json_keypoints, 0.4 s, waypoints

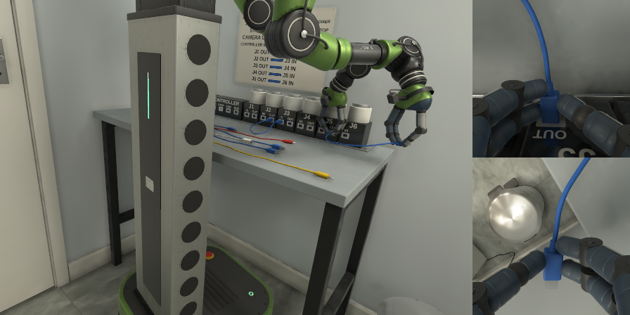R 367 -421 902, 0 0 -100, 30 95 0, 9, tips 0 -12 145, 12 13 146, -12 14 147. L 413 -181 869, 5 -7 -100, -5 100 -7, 8, tips 0 13 144, 12 -11 146, -12 -13 146. Base. Camera -486 -664 1062, 65 69 -32, 74 -66 8
{"right": {"points": [367.6, -421.7, 1021.8, 363.0, -434.9, 901.8, 371.7, -407.7, 901.8], "thumb": [0.0, -12.5, 144.6], "index": [11.5, 12.6, 146.0], "middle": [-11.5, 13.9, 147.1]}, "left": {"points": [406.6, -172.0, 989.0, 412.4, -166.6, 868.4, 413.7, -194.6, 870.5], "thumb": [0.0, 12.9, 144.2], "index": [11.5, -11.2, 145.5], "middle": [-11.5, -13.4, 146.4]}, "base": [0.0, 0.0, 0.000]}

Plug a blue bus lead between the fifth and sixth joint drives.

{"right": {"points": [368.6, -416.1, 1021.8, 365.3, -425.2, 901.7, 370.9, -405.9, 901.8], "thumb": [0.0, -2.3, 140.5], "index": [11.5, 5.2, 142.9], "middle": [-11.5, 2.7, 143.0]}, "left": {"points": [399.0, -173.3, 1009.4, 404.6, -150.9, 887.3, 407.9, -215.4, 892.8], "thumb": [0.0, 33.6, 145.3], "index": [11.5, -31.4, 146.6], "middle": [-11.5, -31.1, 146.7]}, "base": [-0.1, 0.0, 0.000]}
